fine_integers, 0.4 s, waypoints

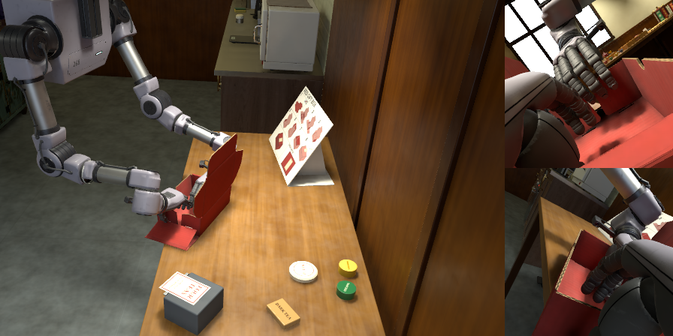R 397 -90 834, -5 37 -93, 16 92 36, 50, tips 15 15 124, 24 80 126, 5 80 126, -14 81 122, -35 81 109. L 452 8 813, -7 -55 -83, 4 83 -56, 51, tips 15 -14 122, 24 -81 125, 5 -80 126, -14 -81 121, -35 -81 109. Base. Camera 1014 -1306 1763, -24 84 -49, 95 30 5
39731,-8950,83425,-2279,-29967,-5689,5048,1488,1468,12430,2350,8026,12557,500,8005,12563,-1379,8066,12169,-3525,8127,10937,45245,787,81280,-911,-29491,8964,5124,1526,-1423,12195,2355,-8070,12545,500,-8023,12559,-1379,-8060,12135,-3511,-8062,10923,0,0,0

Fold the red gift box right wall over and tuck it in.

39352,-8836,82638,-2015,-29651,-4903,5355,1590,1149,12425,2358,8011,12556,500,8019,12566,-1425,8121,12167,-3539,8133,10946,44610,670,80901,-982,-29091,9463,5423,1622,-1130,12301,2364,-8065,12548,500,-8019,12563,-1396,-8042,12133,-3548,-8038,10925,-5,16,-1
